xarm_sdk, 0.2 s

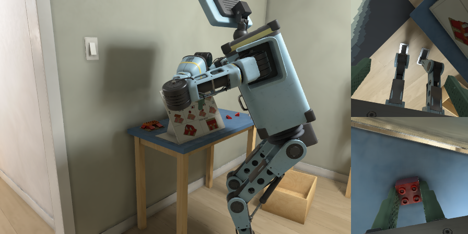R 450 -468 20, 1 0 -100, -14 -99 0, 30. L 279 107 228, 0 0 -100, 0 -100 0, 110. Base. Camera 193 1333 492, 16 -95 -26, -99 -17 1
right.set_servo_cartesian([450.3, -468.1, 19.8, -179.9, -0.5, -8.1])
right.set_gripper_position(235)
left.set_servo_cartesian([279.4, 107.3, 227.9, 179.9, 0.1, 0.0])
left.set_gripper_position(850)
base.move(0.0, 0.0, 0.0)

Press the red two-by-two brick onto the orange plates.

right.set_servo_cartesian([462.3, -447.1, 47.8, -179.9, -0.5, -10.1])
right.set_gripper_position(0)
left.set_servo_cartesian([279.5, 107.2, 228.1, 179.9, 0.1, 0.0])
